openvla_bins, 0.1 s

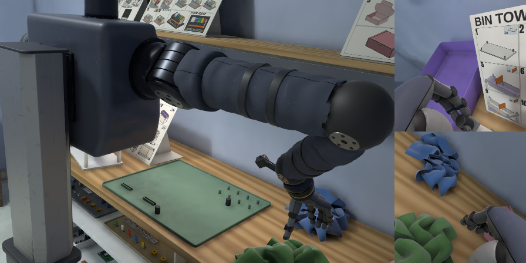R 263 244 929, -8 95 31, 78 -14 61, 96, tips 15 -12 123, 21 106 124, 4 106 125, -13 107 122, -28 104 102. L -450 -158 1701, -3 94 34, 8 34 -94, 9, tips 14 -35 124, 24 -59 124, 6 -60 125, -10 -43 56, -22 -41 51. Base. Camera 653, 8 -95 -31

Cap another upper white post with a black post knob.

128 128 128 128 128 128 255 128 128 128 128 128 128 128 128 128 128 128 128 128 128 128 128 130 129 128 128 128 0 128 128 128 128 128 128 128 128 128 128 128 128 128 128 128 128 128 128
